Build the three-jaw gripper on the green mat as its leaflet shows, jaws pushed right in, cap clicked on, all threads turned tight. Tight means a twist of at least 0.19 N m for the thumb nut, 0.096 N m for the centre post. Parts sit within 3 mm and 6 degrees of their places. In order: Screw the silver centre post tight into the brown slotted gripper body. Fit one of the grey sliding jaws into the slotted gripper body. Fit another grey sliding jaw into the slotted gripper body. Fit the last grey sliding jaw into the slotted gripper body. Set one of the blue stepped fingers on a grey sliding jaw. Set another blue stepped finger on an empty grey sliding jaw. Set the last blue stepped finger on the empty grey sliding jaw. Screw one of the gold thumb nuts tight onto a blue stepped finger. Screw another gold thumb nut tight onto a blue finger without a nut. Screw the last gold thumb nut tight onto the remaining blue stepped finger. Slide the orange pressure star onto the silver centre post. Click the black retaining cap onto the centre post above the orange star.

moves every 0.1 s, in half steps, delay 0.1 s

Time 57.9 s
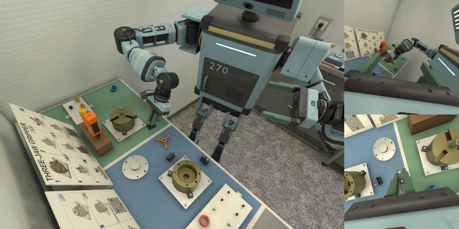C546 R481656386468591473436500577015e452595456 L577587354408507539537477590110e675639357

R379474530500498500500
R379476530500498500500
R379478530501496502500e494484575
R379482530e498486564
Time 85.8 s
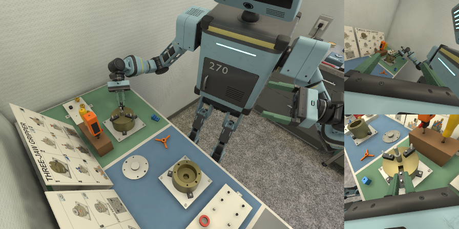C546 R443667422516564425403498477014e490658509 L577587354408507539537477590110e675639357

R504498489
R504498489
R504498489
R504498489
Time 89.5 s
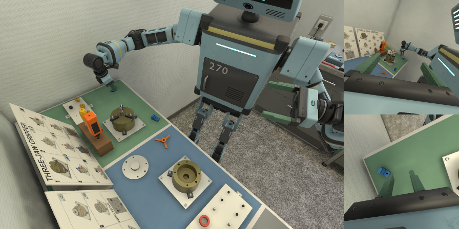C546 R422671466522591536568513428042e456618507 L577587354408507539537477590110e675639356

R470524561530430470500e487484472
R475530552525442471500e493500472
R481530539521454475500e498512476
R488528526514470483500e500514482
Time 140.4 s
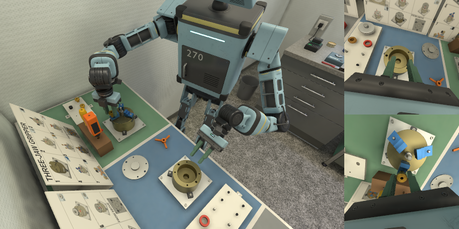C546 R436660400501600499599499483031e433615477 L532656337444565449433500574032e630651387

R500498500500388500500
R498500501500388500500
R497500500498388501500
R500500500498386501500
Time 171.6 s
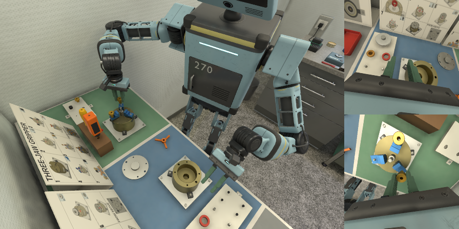C546 R443656421500600500401500516024e432603497 L540656310444565449433500574032e638651359

R501510504
R500510503502500499500
R498510501
R500510500
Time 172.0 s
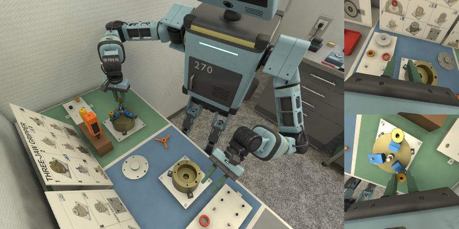C546 R443658422501600501401500516024e432603498 L540656310444565449433500574032e638651359

R500510500
R500510500
R500500500
hold
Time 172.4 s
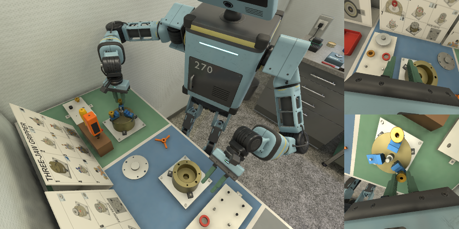C546 R443660422501600501401501516024e432604498 L540655310443564449433500574032e638651359

hold
hold
hold
hold
R500500500500546500500
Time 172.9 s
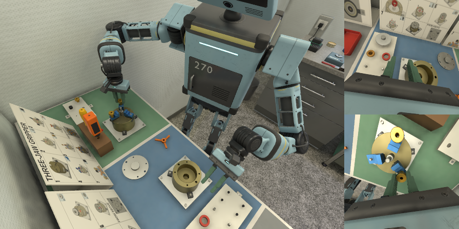C546 R443660422501600501401501516024e432604497 L540656310444565449433500574032e638651359

R500500500500592500500
R500500500500610500500
R500500500502612499500
R498500501502614499500
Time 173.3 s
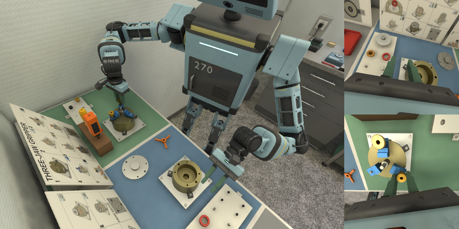C546 R443660422501600500423501564024e432604498 L540656310444565449433500574032e638651359

R498500501503612500500
R500500500503612500500e499498498
R500500500503612500500
R500500500502614499500
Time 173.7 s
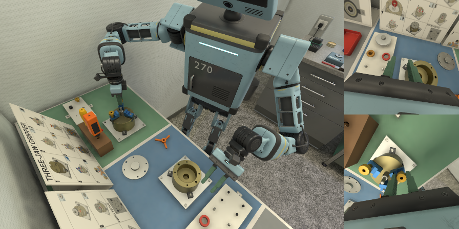C546 R443660422501600501496500600024e432605498 L540656310444565449433500574032e638651359

R500500500502614499500
R500500500502614499500
R500500500502614499500
R501500502502612499500
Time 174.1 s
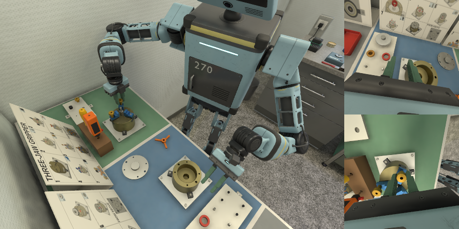C546 R443660422501600500572499569024e432606498 L540656310444565449433500574032e638651359

R501500502502612499500e500496500
R501500502502612499500
R501500502502612499500
R503498500502614499500
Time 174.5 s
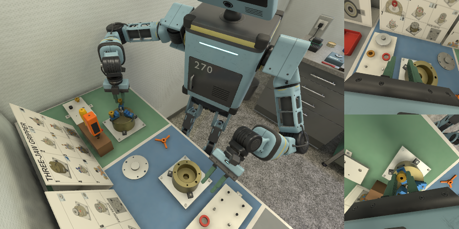C546 R443660422501600500600499494024e433605498 L540656310444565449433500574032e638651359

R503498500502612499500
R502498499502612499500
R502498499500612497500
R502498499500614497500e500496503
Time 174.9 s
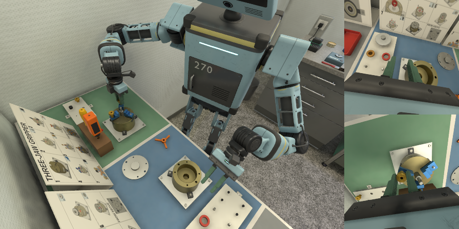C546 R443660422501600501562500421024e433607497 L540656310444565449433500574032e638651359

R503498500500612500500
R503498500500614500500
R500498500502614499500
R500498500502612499500
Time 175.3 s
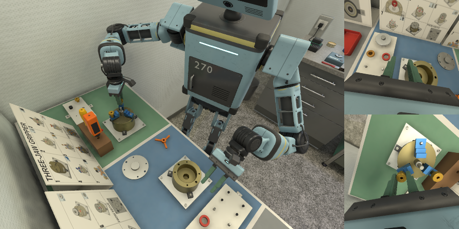C546 R443660422501600501482501402024e433607498 L540656310444565449433500574032e638651360

R502498499502604499500
R501498502500566500500
R501498502500524500500
hold
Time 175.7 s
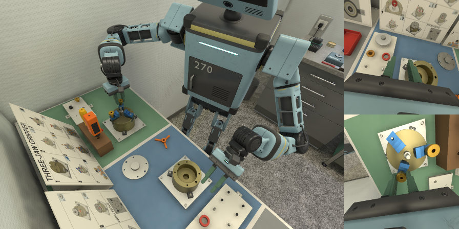C546 R443660422501600501423501437024e433608498 L540656310444565449433500574032e638651360

hold
R500500500500454500510
R502500499498408501508
R500500500497388500500e497490500
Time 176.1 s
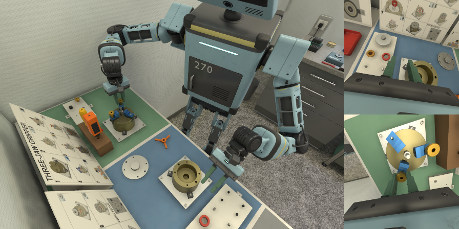C546 R443660422501600501431501428029e433608498 L540656310444565449433500574032e638651360

R500500500500388500500
R500500500500386500500
R500498500500388500500
R500500500500388500500
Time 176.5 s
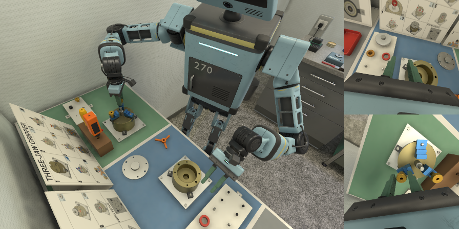C546 R443660422501600501517500401032e433607498 L540656310443564449433500574032e638652359

R500500500499386498500
R500500500497386500500
R500500500498388501500
R500500500498388501500e499492498
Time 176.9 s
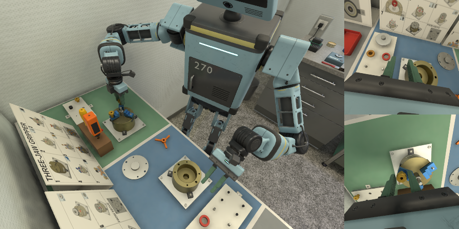C546 R443660422501600500579499438032e433607498 L540656310444565449433500574032e638652359

R500500500500388500500
R498500501500388500500
R500500500500388500500
R500500500498388501500
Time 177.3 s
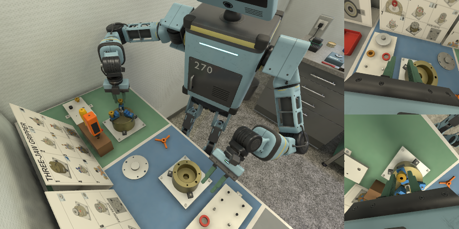C546 R443660422501600501598499517032e432606498 L540656310444565449433500574032e638652359

R500500500498388501500
R498500501498388501500
R500500500500388500500
R500500500500388500500e498490501
